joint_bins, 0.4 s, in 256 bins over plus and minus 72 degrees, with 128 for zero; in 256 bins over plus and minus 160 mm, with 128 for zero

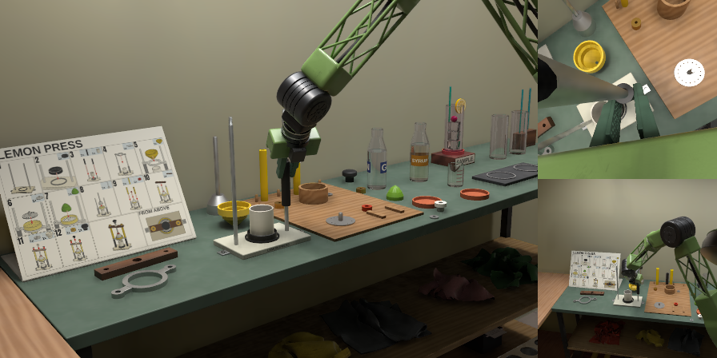R joints -16 31 108 -52 43 112, 841 90 150, 32 -47 -82, -83 -56 0, 19. Torso joints 560. Base. Camera 439 1525 536, 28 -92 -25, -96 -29 -3

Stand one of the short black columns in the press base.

128 134 132 119 123 140 24 128 128 128 128
